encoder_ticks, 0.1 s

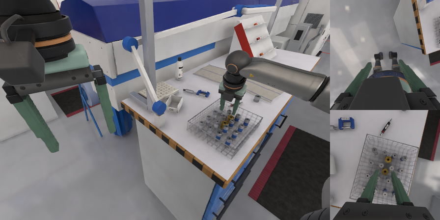R joints 100 75 -95 95 -106 92 83, 450 -500 105, 14 -29 -95, -90 -43 0, 37. L joints 128 11 -89 87 127 -99 80, 348 -5 297, 0 0 -100, 0 -100 0, 80. Torso joints 361. Camera 117 -40 493, 70 -37 -61, -46 -89 0
3185,2902,962,3127,847,3093,2993,37,3502,2170,1038,3034,3492,917,2954,80,361

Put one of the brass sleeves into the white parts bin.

3157,2880,952,3118,822,3096,3113,37,3502,2170,1038,3034,3492,917,2954,80,361
